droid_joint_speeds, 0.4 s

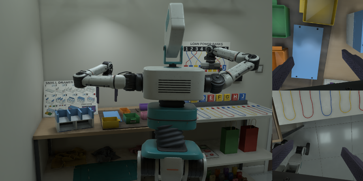R joints 128 57 -105 101 -66 103 -136, 420 -300 1138, 0 0 -100, 0 -100 0, 128. L joints 80 82 -68 109 -89 101 -122, 389 439 1016, 4 3 -100, -52 85 1, 128. Torso joints 386. Base. Camera -1283 133 1416, 98 5 -19, 6 -100 1

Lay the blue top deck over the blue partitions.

[0.00, 0.00, 0.00, 0.00, 0.00, 0.00, 0.00, 0.00, -0.03, -0.17, -0.42, 0.05, -0.17, -0.42, -0.35, 0.00, -0.001, 0.000, 0.000, 0.000]
